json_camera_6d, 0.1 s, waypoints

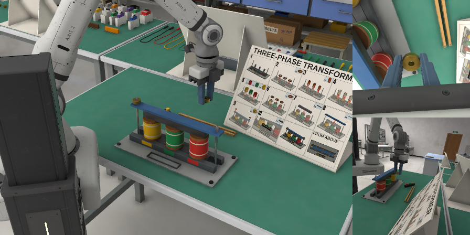R 94 -61 1331, 1 85 53, 73 -37 58, 27. Base. Camera 1620, 0 -85 -52
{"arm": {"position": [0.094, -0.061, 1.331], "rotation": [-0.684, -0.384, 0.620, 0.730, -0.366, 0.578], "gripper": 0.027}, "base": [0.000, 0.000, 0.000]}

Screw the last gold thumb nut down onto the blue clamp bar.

{"arm": {"position": [0.111, -0.035, 1.239], "rotation": [-0.910, -0.213, 0.356, 0.414, -0.479, 0.774], "gripper": 0.017}, "base": [0.000, 0.000, 0.000]}
